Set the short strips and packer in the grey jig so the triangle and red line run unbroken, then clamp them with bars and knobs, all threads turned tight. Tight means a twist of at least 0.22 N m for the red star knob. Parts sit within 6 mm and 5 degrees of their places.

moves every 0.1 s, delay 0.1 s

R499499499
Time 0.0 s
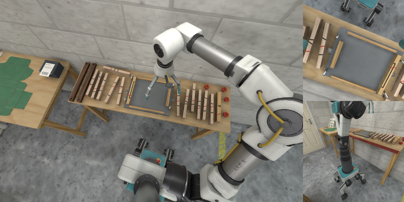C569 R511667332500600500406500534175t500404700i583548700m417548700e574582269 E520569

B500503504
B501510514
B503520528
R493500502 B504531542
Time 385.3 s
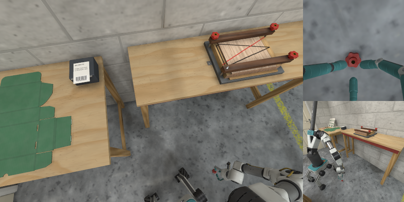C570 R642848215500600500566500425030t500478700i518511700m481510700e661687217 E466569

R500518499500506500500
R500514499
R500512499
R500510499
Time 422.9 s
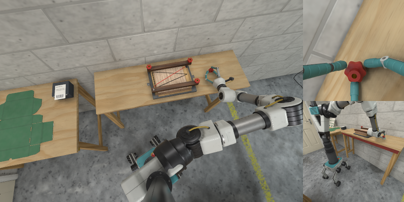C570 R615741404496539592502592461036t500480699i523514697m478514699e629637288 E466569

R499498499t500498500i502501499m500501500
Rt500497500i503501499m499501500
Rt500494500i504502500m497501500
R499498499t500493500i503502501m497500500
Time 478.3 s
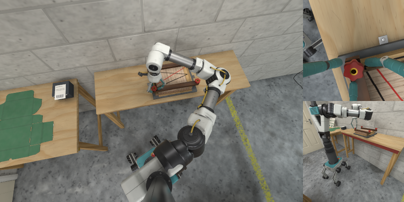C570 R503721356500600500547500588045t500471700i525515700m475514699e587672344 E466569

R500498498500429500500
R500498498500429500500e505495498
R500498498500429500500
R500499499500433500500
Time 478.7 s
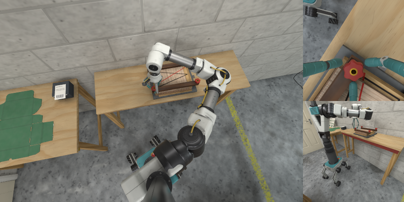C570 R503721356500600500454500589045t500471700i525515700m475514699e588671344 E466569

R500499499500453500500
hold
hold
hold
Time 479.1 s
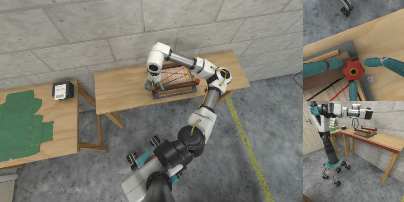C570 R503721356500600500422500563045t500471700i525515700m475514699e588670344 E466569

R499499498500500500500
Rt500503500i497498500m502499500
Rt500505500i495497500m504498500
R500499499500499500500t500505500i495497500m504498500
Rt500505500i495497500m504498500
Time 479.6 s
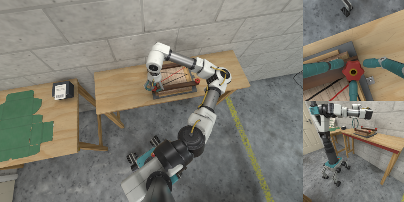C570 R503721356500600500422500563037t500475700i522513700m478513699e588670344 E466569

R500499499500500500500t500505500i499499500m504498500
R500499499500502500500t500500499m500500501
R499499499500503500500t500516495i478487492m520489493
R499499499500507500500t500529489i462478482m536479483
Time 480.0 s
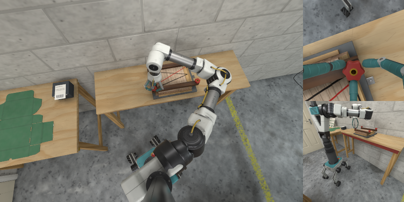C570 R503721356500600500423500564033t500478699i520512700m480512700e588671344 E466569

R499499499501514500500t500532488i459477480m538477481
R500498499501532500500
R500498499500551500500
R500498499500563500500t500535485i454477476m542474477
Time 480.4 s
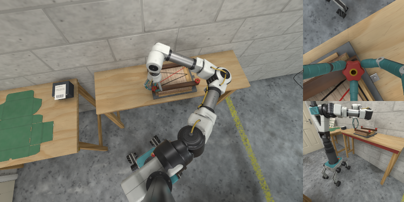C570 R503721356500600500448500585030t500479698i520510699m482512699e588671344 E466569

R500498499500568500500t500539483i449475472m546471473
R500498499500569500500t500542481i445472468m550468469
R500498499500570500500
R500498499500570500500i445473467m551467468
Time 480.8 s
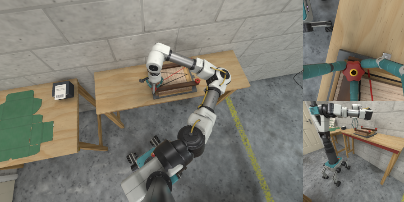C570 R503721356500600500517500599029t500480698i519510699m482512699e588671344 E466569

R500498499500569500500e503498499
R500498499500569500500
R501498499500569500500
R501498498500569500500
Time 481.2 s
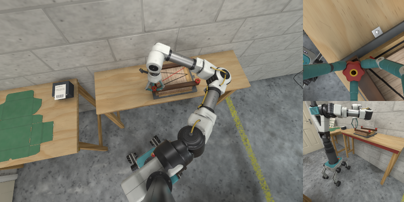C570 R503721356500600500590500544029t500480698i519510699m481512699e588671344 E466569

R500498498500569500500t500537484i450476472m546469472
R500498498500569500500t500541481i445474468m551467468
R500498498500569500500
R500498497500569500500t500541482
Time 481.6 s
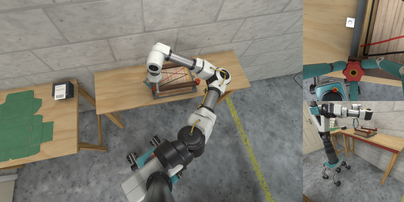C570 R504721356500600500593500462029t500480698i519510699m481512699e588672344 E466569

R500498497500569500500m551467468
R500498497500569500500e504498498
R499498497500568500500
R499498497500568500500
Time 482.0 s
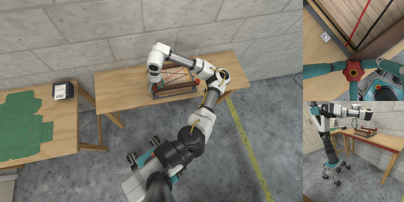C570 R504721356500600500544500410029t500480698i518511699m481511699e588672344 E466569

R499498497500569500500
R498498497501569500500
R498498497501569500500
R498498498501569500500i445475468
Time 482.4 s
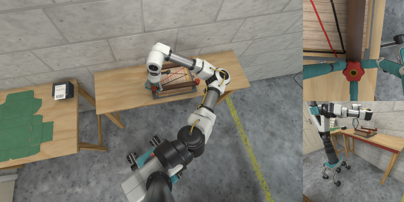C570 R503721355500600500453500412029t500480698i519509699m482512699e587673344 E466569

R499498498500565500500
R499498498500546500500i441479467m548463468
R499497497500524500500i439483467m544459468
Ri437487467m540455468
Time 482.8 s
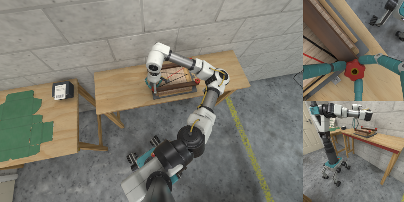C570 R503721356500600500412500453030t500480698i524503699m489518698e587674343 E466569

Ri436489467m539453467
Rt501540482i435490467m539452467
Rt501531488i448487476m537464476
Rt500511497i482496495m512487495
